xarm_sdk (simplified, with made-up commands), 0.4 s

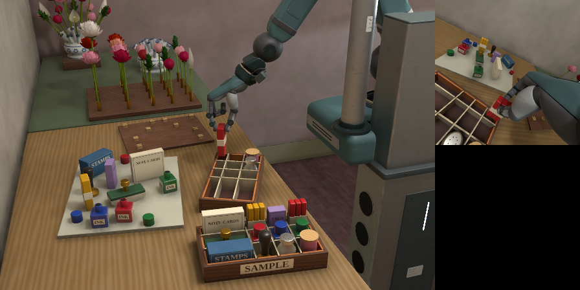R 136 436 131, -15 7 -99, 42 91 0, 6, tips 16 33 124, 15 63 125, 7 45 62. Base. Camera -974 740 637, 87 -23 -44, -26 -96 -2
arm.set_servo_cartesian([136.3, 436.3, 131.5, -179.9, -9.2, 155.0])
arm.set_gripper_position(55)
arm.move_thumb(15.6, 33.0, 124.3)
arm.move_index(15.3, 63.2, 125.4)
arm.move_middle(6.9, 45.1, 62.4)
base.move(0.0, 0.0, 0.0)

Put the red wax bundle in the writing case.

arm.set_servo_cartesian([135.6, 435.9, 120.7, -179.9, -9.2, 154.9])
arm.set_gripper_position(0)
arm.move_thumb(16.3, 42.5, 121.5)
arm.move_index(16.9, 53.6, 122.1)
arm.move_middle(6.8, 45.2, 62.4)
